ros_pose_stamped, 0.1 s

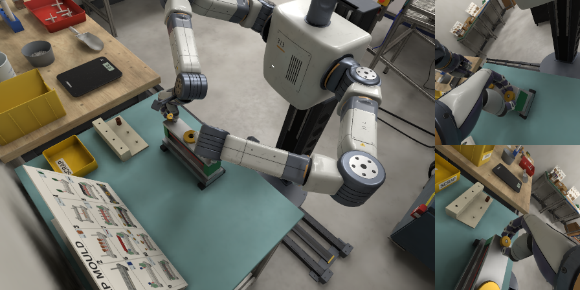R 531 -92 994, 0 0 -100, 12 -99 0, 19, tips 11 28 124, 25 61 125, 7 63 125, -11 43 56, -22 42 51. L 493 114 993, 0 0 -100, 48 88 0, 19, tips 16 -28 124, 24 -62 125, 6 -61 125, -10 -43 56, -22 -42 51. Base. Camera 784 535 1709, -36 -49 -79, -84 54 5
right_pose: {position: {x: 0.5306, y: -0.0922, z: 0.9941}, orientation: {x: -0.998, y: -0.062, z: 0.000, w: 0.000}}
right_gripper: {position: 0.0187}
right_thumb: {thumb_x: 0.0113, thumb_y: 0.0281, thumb_z: 0.1242}
right_index: {index_x: 0.0250, index_y: 0.0608, index_z: 0.1251}
right_middle: {middle_x: 0.0066, middle_y: 0.0627, middle_z: 0.1250}
right_ring: {ring_x: -0.0105, ring_y: 0.0432, ring_z: 0.0557}
right_little: {little_x: -0.0220, little_y: 0.0418, little_z: 0.0511}
left_pose: {position: {x: 0.4925, y: 0.1144, z: 0.9935}, orientation: {x: -0.247, y: -0.969, z: 0.002, w: 0.001}}
left_gripper: {position: 0.0192}
left_thumb: {thumb_x: 0.0164, thumb_y: -0.0278, thumb_z: 0.1240}
left_index: {index_x: 0.0239, index_y: -0.0625, index_z: 0.1247}
left_middle: {middle_x: 0.0057, middle_y: -0.0615, middle_z: 0.1252}
left_ring: {ring_x: -0.0101, ring_y: -0.0426, ring_z: 0.0562}
left_little: {little_x: -0.0217, little_y: -0.0416, little_z: 0.0509}
base: {forward: 0.0000, left: 0.0000, turn_left: 0.000}

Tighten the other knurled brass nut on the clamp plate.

right_pose: {position: {x: 0.5300, y: -0.0929, z: 0.9949}, orientation: {x: -0.998, y: -0.064, z: -0.001, w: 0.001}}
right_gripper: {position: 0.0046}
right_thumb: {thumb_x: 0.0133, thumb_y: 0.0341, thumb_z: 0.1232}
right_index: {index_x: 0.0240, index_y: 0.0578, index_z: 0.1241}
right_middle: {middle_x: 0.0066, middle_y: 0.0597, middle_z: 0.1240}
right_ring: {ring_x: -0.0107, ring_y: 0.0435, ring_z: 0.0554}
right_little: {little_x: -0.0212, little_y: 0.0410, little_z: 0.0510}
left_pose: {position: {x: 0.4910, y: 0.1145, z: 0.9944}, orientation: {x: -0.247, y: -0.969, z: 0.001, w: 0.000}}
left_gripper: {position: 0.0044}
left_thumb: {thumb_x: 0.0154, thumb_y: -0.0328, thumb_z: 0.1230}
left_index: {index_x: 0.0239, index_y: -0.0605, index_z: 0.1237}
left_middle: {middle_x: 0.0057, middle_y: -0.0584, middle_z: 0.1243}
left_ring: {ring_x: -0.0104, ring_y: -0.0423, ring_z: 0.0561}
left_little: {little_x: -0.0210, little_y: -0.0408, little_z: 0.0513}
base: {forward: 0.0000, left: -0.0001, turn_left: 0.000}
